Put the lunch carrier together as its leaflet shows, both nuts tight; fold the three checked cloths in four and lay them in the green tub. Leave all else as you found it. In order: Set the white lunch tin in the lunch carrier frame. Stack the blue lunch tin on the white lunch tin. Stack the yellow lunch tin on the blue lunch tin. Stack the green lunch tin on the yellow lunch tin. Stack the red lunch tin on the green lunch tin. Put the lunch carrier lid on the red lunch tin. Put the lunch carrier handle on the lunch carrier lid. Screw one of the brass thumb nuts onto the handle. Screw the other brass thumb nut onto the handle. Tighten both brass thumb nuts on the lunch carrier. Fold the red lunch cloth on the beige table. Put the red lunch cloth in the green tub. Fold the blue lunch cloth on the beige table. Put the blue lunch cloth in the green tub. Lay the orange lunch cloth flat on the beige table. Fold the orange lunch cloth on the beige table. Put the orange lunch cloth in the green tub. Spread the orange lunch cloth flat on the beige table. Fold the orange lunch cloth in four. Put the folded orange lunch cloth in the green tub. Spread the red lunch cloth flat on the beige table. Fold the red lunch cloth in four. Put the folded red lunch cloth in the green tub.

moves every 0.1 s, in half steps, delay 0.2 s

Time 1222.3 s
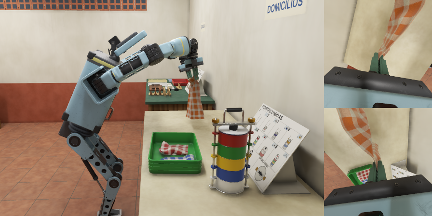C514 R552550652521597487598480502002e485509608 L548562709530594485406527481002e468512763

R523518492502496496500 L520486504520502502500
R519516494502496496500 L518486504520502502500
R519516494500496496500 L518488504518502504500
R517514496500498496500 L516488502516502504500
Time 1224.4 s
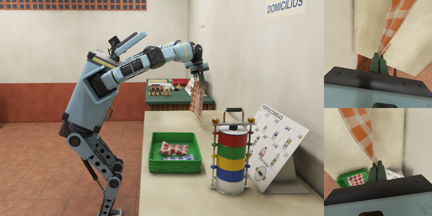C514 R562558649526596491596475507002e488514607 L557556711525596512404526492002e474514737

R500504500 L500504502
R498512500 L498510502
R496522498 L498520502
R494530495 L496528502
R492536495 L492536501e498498522
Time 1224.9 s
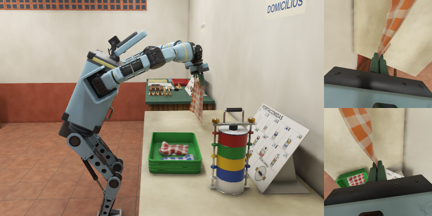C514 R561559649526596491596475507002e488515605 L556557712525596512404526492002e474514739

R490540495 L490538503e496496524
R484540496 L486538503e495496526
R480538498 L482538502
R476534498 L478536500
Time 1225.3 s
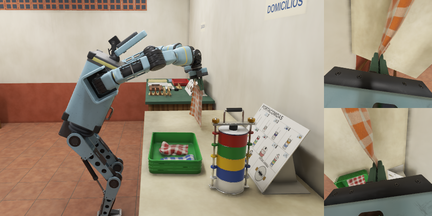C514 R559568648526596491596474507002e488517601 L555565712525596512404526492002e474514744

R472536497 L474536497
R470534497e494498477 L472532497
R470532497e494498479 L472530499
R470532497500498498500e494500477 L472532499500502498500
